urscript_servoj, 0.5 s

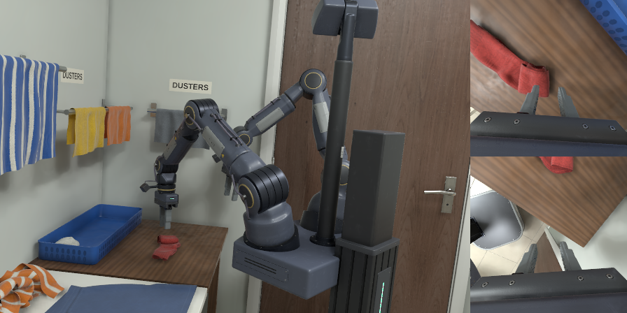R joints -37 31 -4 112 -31 45 -22, 400 -34 192, 17 -3 -99, 96 -20 17, 40. L joints -15 61 -14 74 -10 53 89, 564 134 64, -6 2 -100, 96 -26 -7, 33. Torso joints 538. Base. Camera -678 1130 552, 67 -73 -13, -73 -68 8
servoj([-0.6511, 0.5474, -0.0785, 1.9607, -0.5425, 0.7798, -0.3912]) # right
rq_move(162) # right
servoj([-0.2563, 1.0596, -0.2492, 1.2847, -0.1712, 0.9279, 1.5529]) # left
rq_move(178) # left
set_torso([0.538])
set_base([0.000, 0.000, 0.0000])

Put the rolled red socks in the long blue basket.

servoj([-0.6506, 0.5467, -0.0779, 1.9599, -0.5415, 0.7819, -0.3923]) # right
servoj([-0.2575, 1.0765, -0.2475, 1.2632, -0.1681, 0.9396, 1.5554]) # left
set_base([0.000, 0.000, -0.0003])
